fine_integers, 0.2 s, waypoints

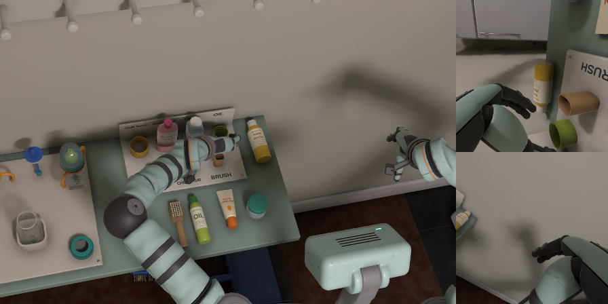R 464 -134 361, 0 0 -100, 100 0 0, 81, tips 13 -10 103, 18 89 104, 3 90 105. L 650 233 72, 66 5 -75, -14 99 -6, 54, tips 13 -6 105, 18 -73 106, 4 -73 105. Base. Camera -267 387 1682, 48 -10 -87, 0 -99 11
46413,-13421,36081,-22216,-22205,2,8060,1260,-1034,10330,1784,8897,10428,338,8962,10529,65002,23312,7215,-2004,24099,-118,5447,1260,-579,10458,1750,-7323,10575,353,-7250,10521,0,0,0

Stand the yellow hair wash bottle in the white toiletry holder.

46413,-13436,36082,-22217,-22211,3,8060,1258,-1031,10331,1785,8896,10429,337,8961,10529,66122,20459,7220,-2263,25575,-233,5464,1262,-595,10460,1746,-7378,10572,357,-7311,10522,-4,5,0
